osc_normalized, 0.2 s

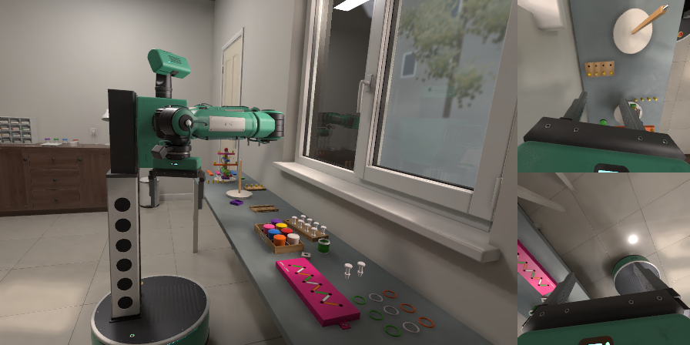R 79 -682 264, 1 -1 -100, -95 32 -1, 110. L 638 425 316, 1 -1 -100, -97 23 -1, 62. Base. Camera 37 -1430 494, 32 93 -19, 95 -32 6

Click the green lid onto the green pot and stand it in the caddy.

[0.002, 0.002, 0.001, 0.000, 0.000, 0.000, -1.00, 0.002, 0.002, -0.002, 0.000, 0.000, 0.000, -0.13, -0.005, 0.394, -0.002]
